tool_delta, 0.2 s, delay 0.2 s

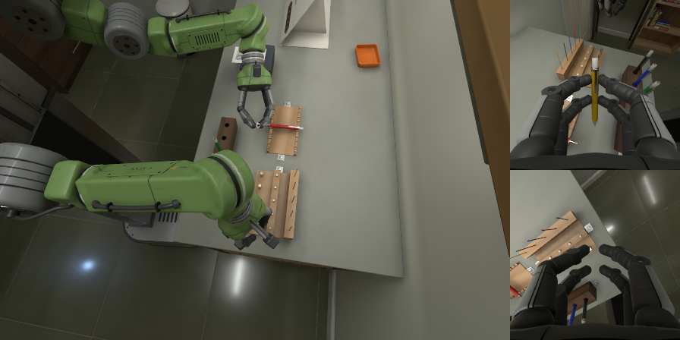R -36 554 80, 11 99 -9, -66 0 -75, 12, tips 18 -15 146, 18 14 147, -18 14 147, -18 -14 147. L -23 570 366, 3 53 -84, -99 -8 -9, 6, tips 19 10 146, 18 -11 146, -18 -10 147, -18 11 146. Base. Camera 716, -4 93 37, 100 5 0

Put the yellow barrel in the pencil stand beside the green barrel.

R500500500500500500501t500500500i500500500m500500500r500500500 L491549490492549497494t499488495i500517492m500519491r500484493 B500500500
